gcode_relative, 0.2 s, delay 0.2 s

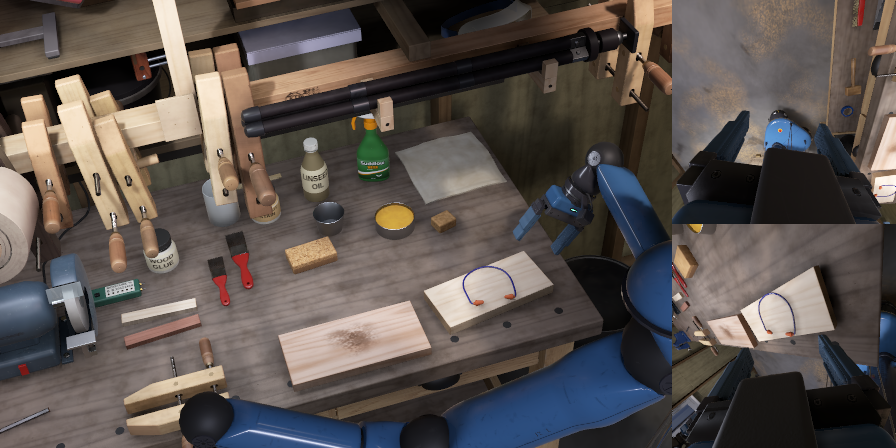R 429 -358 146, 41 39 -82, -67 -48 -57, 94. L 608 505 272, 0 0 -100, 48 -88 0, 94. Camera 21 1010 1536, 41 -61 -68, -87 -49 -8

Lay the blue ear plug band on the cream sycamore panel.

T1 G91 G1 X-0.3 Y-0.2 Z0.6
T2 G91 G1 X0.0 Y-0.1 Z0.0
